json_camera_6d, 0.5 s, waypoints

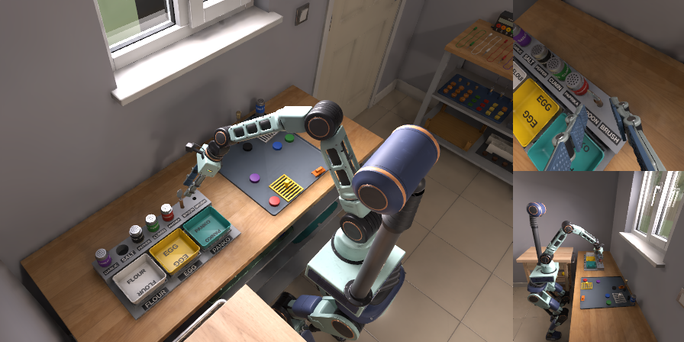R -250 58 1528, -54 62 57, -16 -74 65, 41. Base. Camera 1364, 4 -65 -76
{"arm": {"position": [-0.250, 0.058, 1.528], "rotation": [-0.824, -0.265, -0.500, -0.157, -0.741, 0.653], "gripper": 0.041}, "base": [0.000, 0.000, 0.000]}

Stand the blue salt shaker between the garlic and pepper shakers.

{"arm": {"position": [-0.206, -0.051, 1.540], "rotation": [-0.826, -0.368, -0.427, -0.009, -0.749, 0.663], "gripper": 0.041}, "base": [0.000, 0.000, 0.000]}
